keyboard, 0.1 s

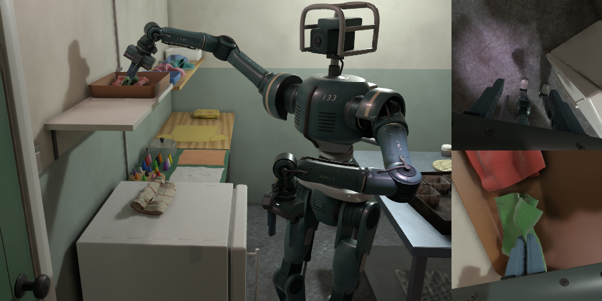R -381 283 1735, -52 86 5, 85 52 -7, 4. L 156 617 1088, 0 100 0, -65 0 76, 67. Base. Camera 773, 0 32 95, 100 0 0

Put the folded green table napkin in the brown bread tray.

R> d1 f5 l2 z2
